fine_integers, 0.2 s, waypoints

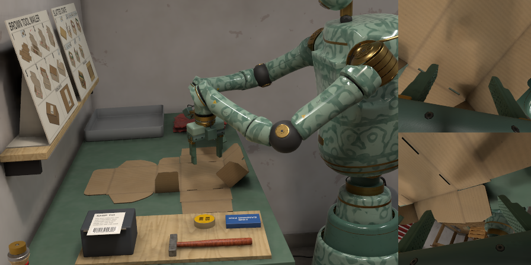R 479 -203 73, -23 57 -79, -43 -79 -44, 100. L 537 55 88, 0 -15 -99, -91 -40 6, 80. Base. Camera 630 1681 641, -4 -96 -28, -100 6 -5
47857,-20286,7288,-25029,4888,4826,9988,53730,5461,8801,25246,-16432,1227,8014,0,0,0

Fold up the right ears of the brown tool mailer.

47842,-20219,7242,-25016,4875,4851,9988,54268,2865,5588,22518,-19930,1796,8914,-4,14,2
